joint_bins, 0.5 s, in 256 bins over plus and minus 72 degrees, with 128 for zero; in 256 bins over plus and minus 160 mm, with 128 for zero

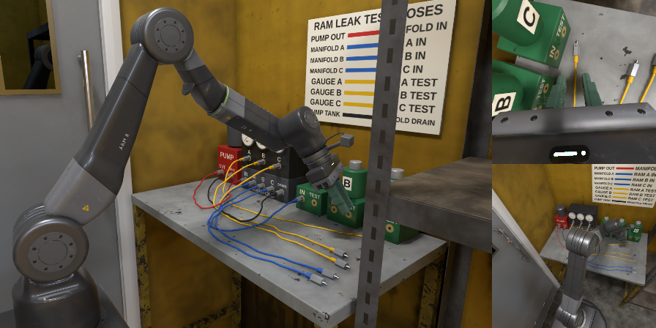R joints 6 39 80 -34 44 83, 664 -201 79, 32 -42 -85, -90 -41 -13, 25. Torso joints 325. Base. Camera -31 -711 376, 59 77 -23, 79 -61 0

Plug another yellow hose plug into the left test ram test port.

133 138 119 127 131 134 57 128 128 128 128
